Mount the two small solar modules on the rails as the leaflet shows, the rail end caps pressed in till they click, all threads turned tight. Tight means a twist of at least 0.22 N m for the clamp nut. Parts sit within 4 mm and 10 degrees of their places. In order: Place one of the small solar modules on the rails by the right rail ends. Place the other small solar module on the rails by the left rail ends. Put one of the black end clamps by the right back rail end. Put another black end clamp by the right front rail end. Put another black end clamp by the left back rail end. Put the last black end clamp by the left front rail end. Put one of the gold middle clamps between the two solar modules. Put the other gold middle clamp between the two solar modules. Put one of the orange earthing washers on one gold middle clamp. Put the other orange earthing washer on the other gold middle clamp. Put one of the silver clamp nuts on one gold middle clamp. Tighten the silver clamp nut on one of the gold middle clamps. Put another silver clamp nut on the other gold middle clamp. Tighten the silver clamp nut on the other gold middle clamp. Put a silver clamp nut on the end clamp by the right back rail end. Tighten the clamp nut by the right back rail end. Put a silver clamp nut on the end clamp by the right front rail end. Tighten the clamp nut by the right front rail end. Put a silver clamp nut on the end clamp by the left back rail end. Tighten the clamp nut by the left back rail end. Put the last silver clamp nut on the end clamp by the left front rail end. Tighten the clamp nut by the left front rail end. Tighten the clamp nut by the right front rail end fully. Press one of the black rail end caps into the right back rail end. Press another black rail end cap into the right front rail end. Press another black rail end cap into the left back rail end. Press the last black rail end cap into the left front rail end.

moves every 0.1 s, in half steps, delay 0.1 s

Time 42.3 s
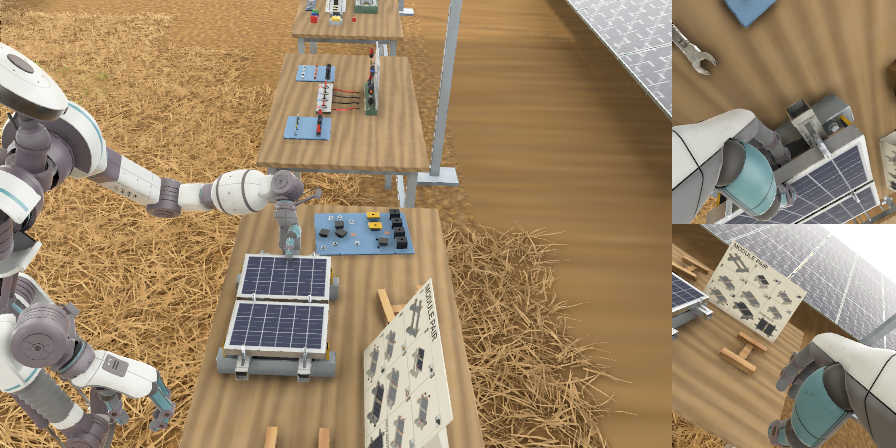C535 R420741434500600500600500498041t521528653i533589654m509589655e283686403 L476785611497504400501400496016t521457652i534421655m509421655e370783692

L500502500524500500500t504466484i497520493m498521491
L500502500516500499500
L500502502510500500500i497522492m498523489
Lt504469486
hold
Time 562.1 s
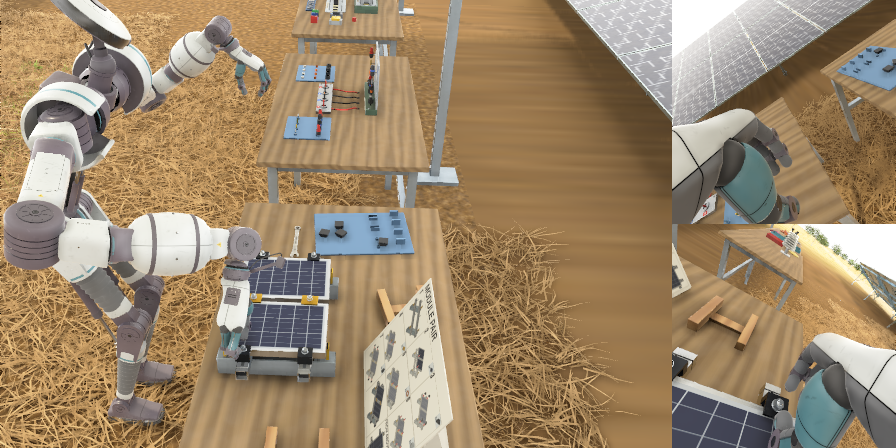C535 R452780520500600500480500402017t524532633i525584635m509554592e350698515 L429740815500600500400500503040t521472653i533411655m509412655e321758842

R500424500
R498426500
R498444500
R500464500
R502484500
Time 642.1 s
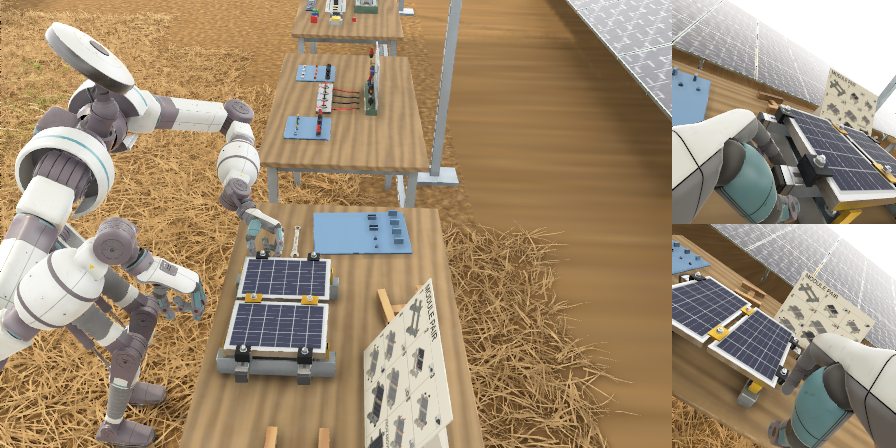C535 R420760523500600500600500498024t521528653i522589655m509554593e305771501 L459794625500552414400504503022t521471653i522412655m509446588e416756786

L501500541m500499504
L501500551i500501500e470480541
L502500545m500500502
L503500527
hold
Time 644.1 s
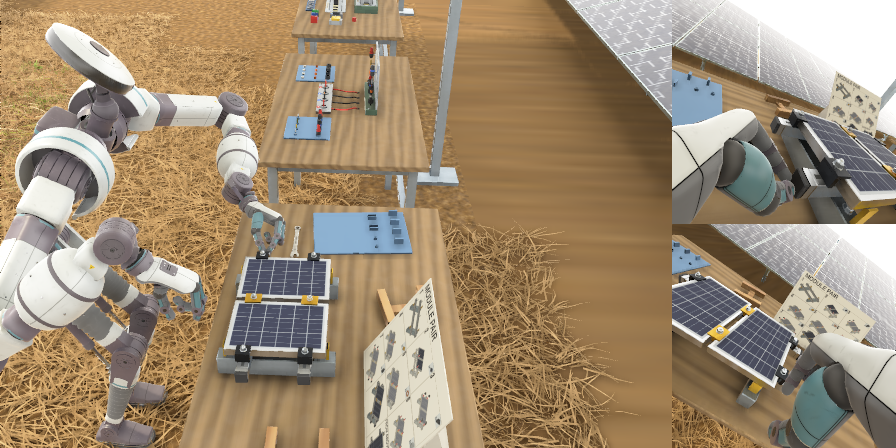C535 R420760523500600500600500498024t521528653i522589655m509554593e305771500 L459794635500552414400504503000t522454653i524430655m508445592e409753794

L490500500t500497500i501504500
L490500500t500494500i501506500
Lt500496499i500504499
Lt501486495i502514495m501501498
Lt502476490i504524489m501501496
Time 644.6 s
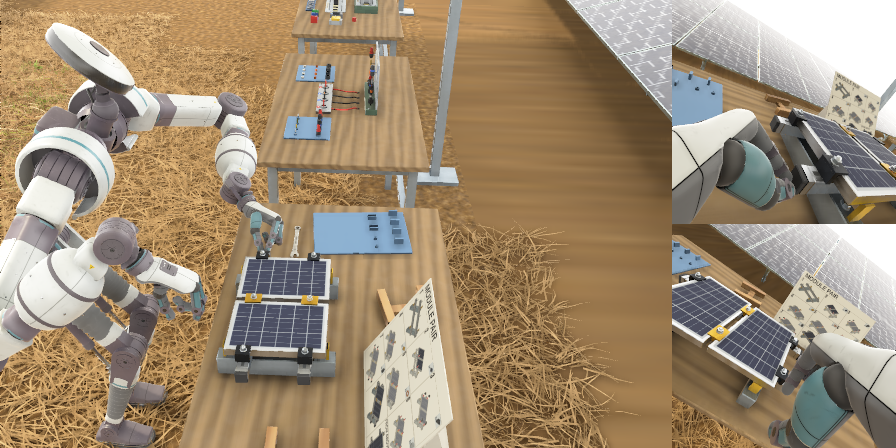C535 R420760523500600500600500498024t521528653i522589655m509554593e305771500 L458794636500552414400504503000t522450653i525435655m508445592e409753794

Lt502484494i503516494
L500500490t501493497i501508497m500500496
L500500478t500499500i499501500m500500496
L499500471t500499499m500500496
L497502469t500498499m500500496e523504476
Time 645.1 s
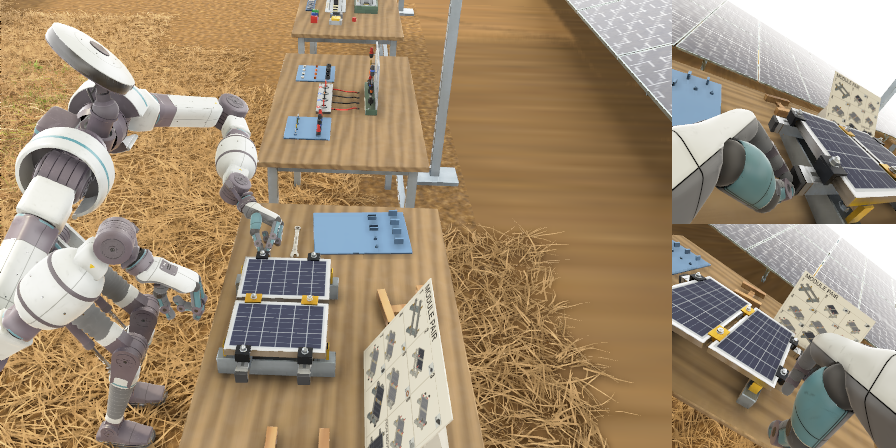C535 R420759524500600500600500498024t521528653i522589655m509554593e305771500 L458794634500552415400504502000t521452653i525437655m509446586e410754793

L497502461i501499500m500499498e525506472
L496502455m500499500
L493502446i500496501m500500501
L493502438t500496498m500500501
L491502435i500495502m500500501
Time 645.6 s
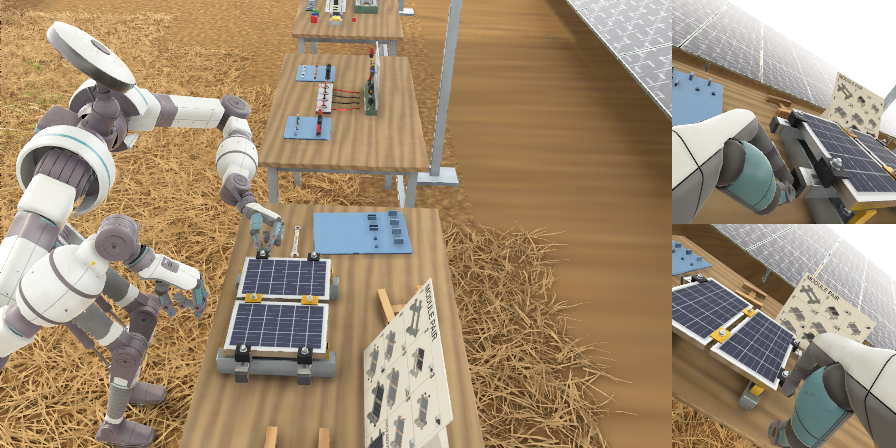C535 R421759525500600499600500498024t521528653i522589655m509554593e306771501 L459794634502552415400504500000t520455653i526441653m509445584e412755791

Li500494502
Lt500495498i500493502
L500502488502500500500t500495498i500492502 B500500500
Lt500497499i500490503m500500502
Lt501501500i500490502m500501506
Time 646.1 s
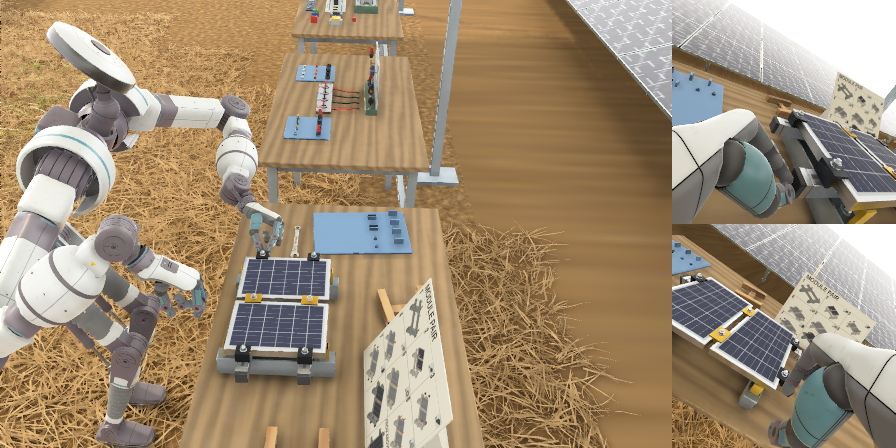C535 R420760523500600500600500498024t521528653i522589655m509554593e305771501 L460794634503553416400505499000t520454652i526438653m509445585e411755792

L493502482t500504501i499488503m500500507
hold
Lt500501501i499490503
L499502486t500499500i498491503
L498502489t501498500i498490503
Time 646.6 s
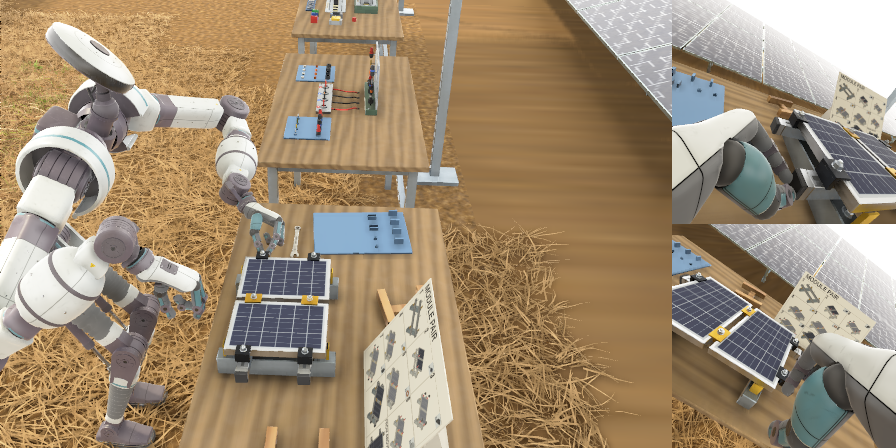C535 R420759524500600500600500498024t521528653i522589655m509554593e305771501 L460794634503553415400504500000t520457653i526435653m509445592e411755792

L499502492t501498500i498490503
L499504494i498490503
L501502496t500499500
L500502498t500499500e504494499
L500500498t500499500
L498500500t500501500i499500500
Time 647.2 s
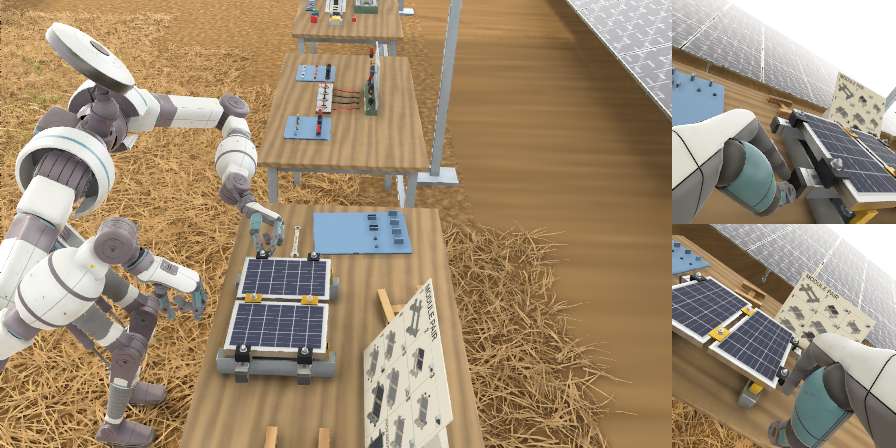C535 R421760524500600500600500498024t521528653i522589655m509554593e305771501 L459794634502553415400504500000t521454653i523425657m509445592e411754792

L497500508t500497500i501509498
L491500515t500496500i501510498
L491500515i501507499
Lt500497500
Lt500499500i500503499
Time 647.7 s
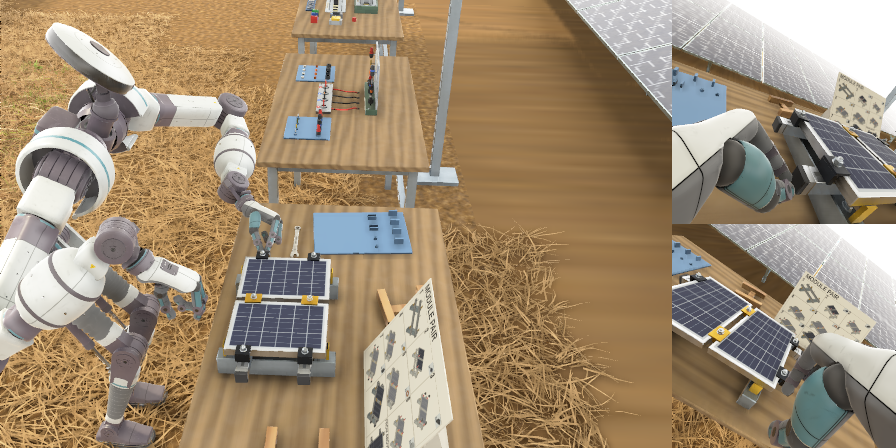C535 R421760524500600500600500498024t521528653i522589655m509554593e306771501 L458794636502553415400504500000t521452653i525433656m509445592e409754794

L502500498t502488496i503514495m500501498
Lt502486495i503515494m500501496
Lt501494498i501506498
L499498504t500498499i500502499m500500497
L500494510t500506500i499494501m500500501
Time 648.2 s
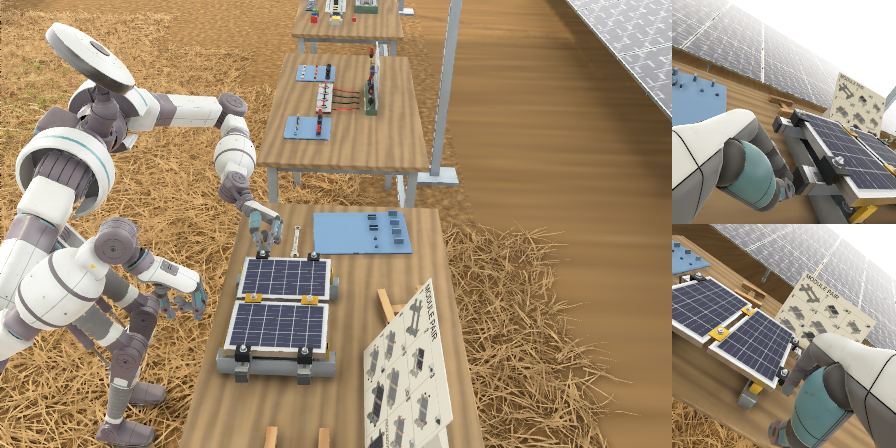C535 R421760524500600500600500498024t521528653i522589655m509554593e306771501 L458794636502553415400504500000t521451653i526436655m509446589e409754794

L499488518t500516500i497482501m500500503
L497478528t500521500i496474501m500500505
L491466537i498482499e478462533
L482454542i499492499e471454539
L474446542e466452541
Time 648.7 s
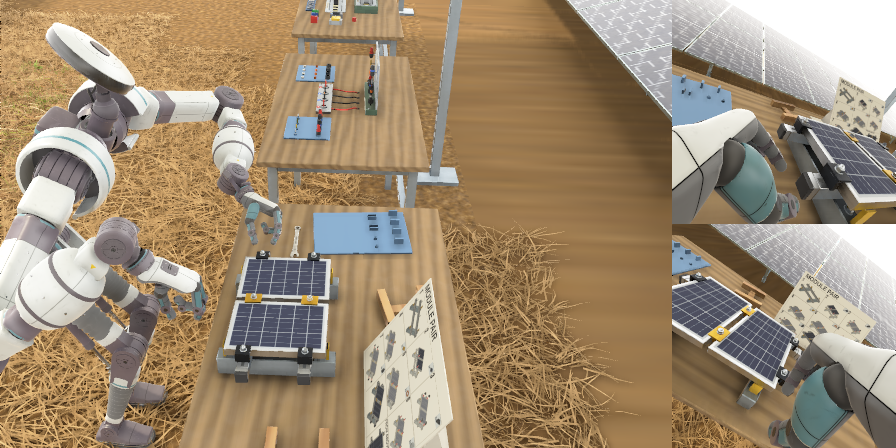C535 R421760524500600500600500498024t521528653i522589655m509554593e305771501 L456787644502553415400504500023t521472653i522411655m509446593e403747801

L467438539e464452540
L461436536e462452540
L459434535e461450538
L461440534e459452535
L476460522
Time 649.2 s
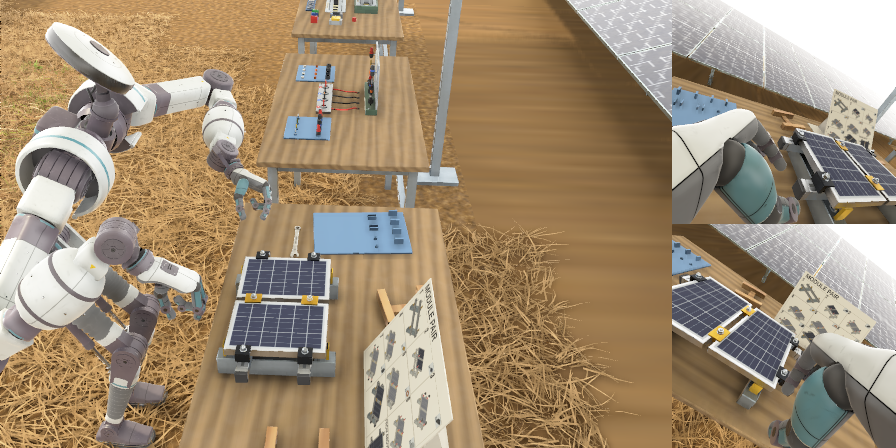C535 R421760524500600500600500498024t521528653i522589655m509554593e305771501 L447772653503553415400505500024t521473653i522411655m509446593e395737810

L490482508
L500498500
hold
hold
hold
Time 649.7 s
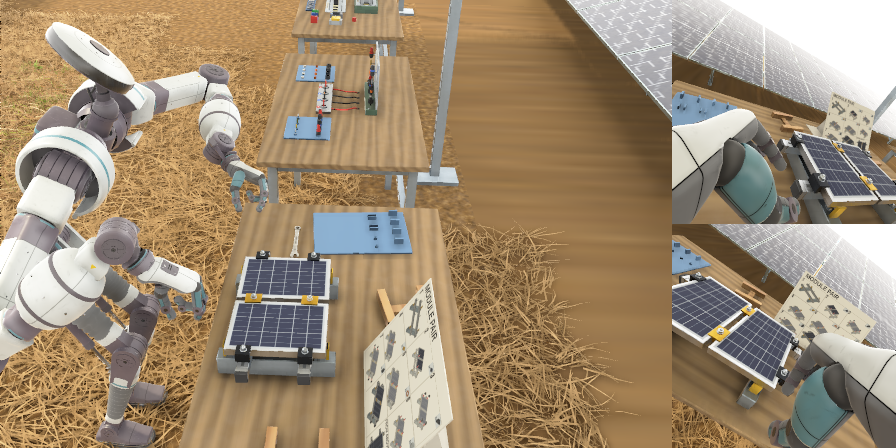C535 R421760524500600500600500498024t521528653i522589655m509554593e305771501 L445768655502553415400504500024t521473653i522411655m509446593e392732813

hold
hold
hold
Lt501499501
hold
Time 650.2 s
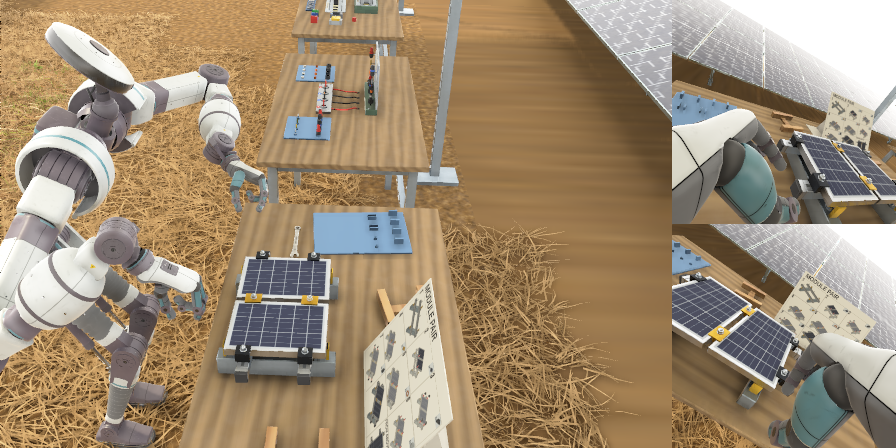C535 R421760524500600500600500498024t521528653i522589655m509554593e305771501 L445768655502553415400504500024t521473653i522411655m509446593e392732813

Lt500499500
hold
hold
hold
hold
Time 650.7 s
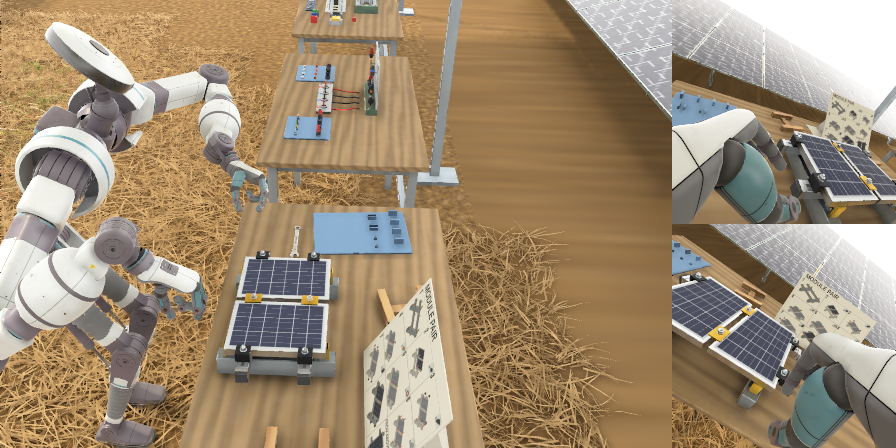C535 R421760524500600500600500498024t521528653i522589655m509554593e305771501 L445768655502553415400504500023t521472653i522411655m509446593e392732813

done
